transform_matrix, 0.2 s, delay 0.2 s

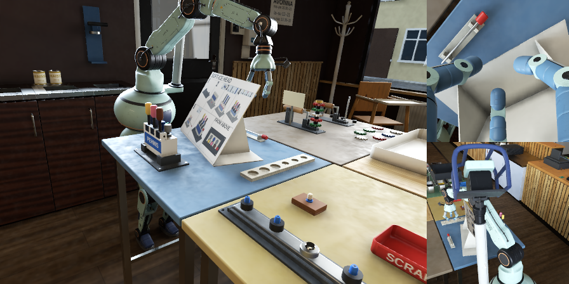R 617 112 204, 10 -7 -99, 17 -98 8, 38, tips 0 -27 146, 23 14 147, -23 14 146. Base. Camera 1295 -769 378, -69 64 -33, 67 74 4
matrix: 0.980 0.169 0.102 0.617 0.176 -0.982 -0.068 0.112 0.088 0.084 -0.993 0.204; gripper: 0.038; thumb: 0.000 -0.027 0.146; index: 0.023 0.014 0.147; middle: -0.023 0.014 0.146
base: 0.000 0.000 0.000

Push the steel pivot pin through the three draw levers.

matrix: 0.999 -0.033 0.031 0.626 -0.032 -0.999 -0.022 0.122 0.031 0.021 -0.999 0.138; middle: -0.024 0.014 0.146
